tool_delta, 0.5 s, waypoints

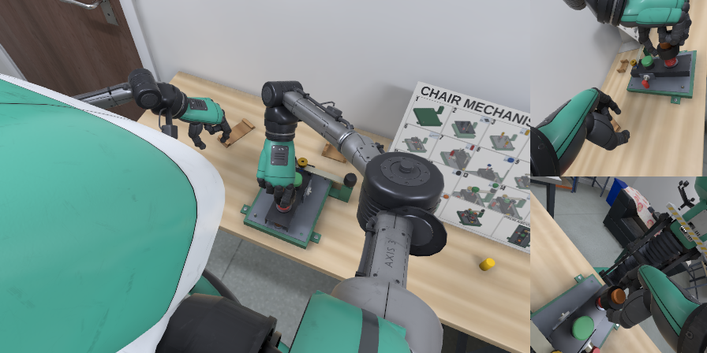R 35 715 416, 0 100 0, -8 0 -100, 28, tips 16 17 124, 16 74 125, 6 45 62, -10 42 56, -22 41 51. L -130 702 549, 0 100 0, -93 0 -36, 21, tips 15 -21 124, 15 -72 125, 6 -44 75, -10 -40 66, -21 -39 60. Base. Camera 1664, -1 84 54, 100 1 0

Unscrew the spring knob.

R499500498500500508503t500498500i500503500m500500500r500500500l501499501 L500500500500500500501t500500500i500500500m500500500r500499499l500500499 B500500500
